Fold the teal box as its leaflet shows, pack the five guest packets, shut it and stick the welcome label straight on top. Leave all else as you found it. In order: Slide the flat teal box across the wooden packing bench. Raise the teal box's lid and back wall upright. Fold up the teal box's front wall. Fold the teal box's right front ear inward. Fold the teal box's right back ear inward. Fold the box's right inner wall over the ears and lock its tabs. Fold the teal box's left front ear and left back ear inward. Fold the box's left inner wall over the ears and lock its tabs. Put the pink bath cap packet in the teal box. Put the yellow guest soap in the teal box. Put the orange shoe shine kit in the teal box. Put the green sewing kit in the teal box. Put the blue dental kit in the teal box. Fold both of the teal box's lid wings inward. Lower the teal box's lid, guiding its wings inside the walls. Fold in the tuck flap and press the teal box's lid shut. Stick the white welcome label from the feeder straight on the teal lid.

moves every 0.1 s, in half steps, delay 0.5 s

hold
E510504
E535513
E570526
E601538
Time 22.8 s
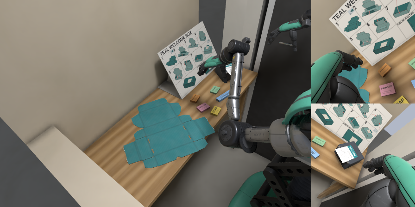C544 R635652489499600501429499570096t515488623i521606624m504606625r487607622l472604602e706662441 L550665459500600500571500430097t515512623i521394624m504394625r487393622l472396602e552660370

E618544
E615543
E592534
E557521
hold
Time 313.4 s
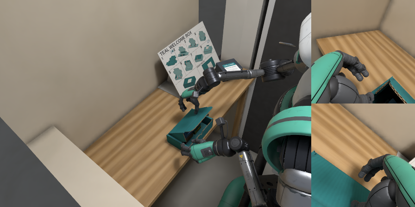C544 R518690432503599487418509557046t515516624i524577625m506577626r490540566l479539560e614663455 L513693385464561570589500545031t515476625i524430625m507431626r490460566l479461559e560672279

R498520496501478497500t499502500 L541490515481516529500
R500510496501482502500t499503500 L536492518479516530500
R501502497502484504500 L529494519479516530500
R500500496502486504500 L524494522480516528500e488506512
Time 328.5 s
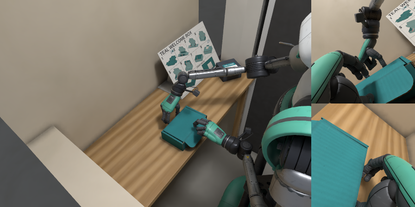C544 R497709439501600501424501435045t513517624i524577626m506577626r490540566l479539560e596654453 L528704413440560552545580461036t515478624i524428625m507428625r490460566l479460559e559679295

L479484512502498504500t501501500
Rt505500500 L481478511t501497500
L483478511t501493500
Lt500492500
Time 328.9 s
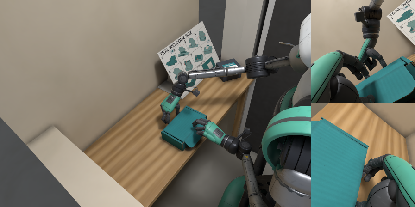C544 R497709439501600501424501435046t513516625i524577626m506577626r490540566l479539560e596654453 L526704414439559553545581462039t515481625i524428625m507428625r490460566l479460559e558679296

Rt506500500i501499500 Lt500491499
Ri501499499 Lt500492499
Lt500493499
Rt506501500 Lt500496499
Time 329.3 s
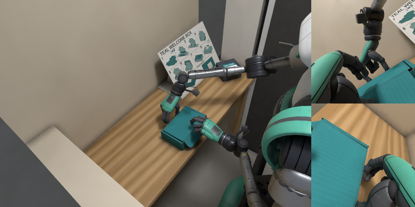C544 R497709440501600501424501435045t513517624i523577626m506577626r490540566l479539560e595654453 L524701416438558553544581462044t515486625i524428625m507428625r490460566l479460559e558679297

Lt500499500
Lt500502500
Ri500501501 L498498501t500503501
Rt503501500 L500496500t500500501i500503500m500502500
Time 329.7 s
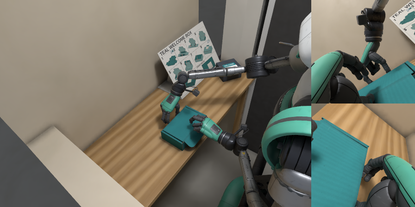C544 R497709440501600501424501434045t515516624i524576625m506577626r490540566l479539560e595654453 L523701416438558553544582463035t515477624i524428625m507428625r490460566l479460559e557679297

Rt502501500 L503484496501502502500t500498501i500505500m500505500
L505472493i500505500
Rt499500500 L508460489504502503500t500496500i500505500m500505500
L510456488504502503500t500496500i500505500m500505500
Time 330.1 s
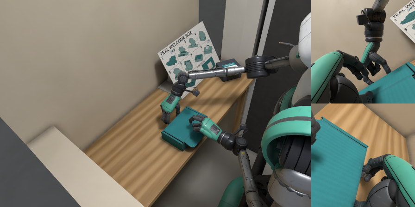C544 R497710439501600500425501434045t517517624i524576625m506577626r490540566l479539560e596654453 L523700417437557553544582463032t515474623i524428625m507428625r490460566l479460559e557679298

Rt498500500 L514454487504502505500i500505500m500505500
Rt498500500 L514454484504502505500t499497500i500505500m500505500
Rt498499500 L520458481506500508500t499497500i500505500m500505500
L523460478507500510500t500496500i500506500m500505500
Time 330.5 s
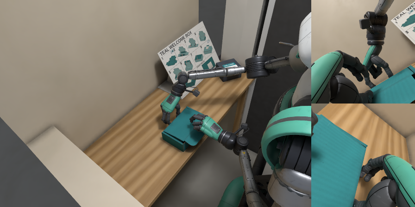C544 R497710439501600500424501434045t518517624i524577626m506577626r490540566l479539560e596654453 L524696416437556554543583463024t516471624i524433625m507433625r490460566l479460559e557679296

L529462477510500511500t500496500i500506500m500505500
Rt499500500 L528466475510500511500t500496500i500506500m500505500
L528484475511500513500t500496500i500506500m500505500
L525502479512500514500t500496500i500505500m500505500
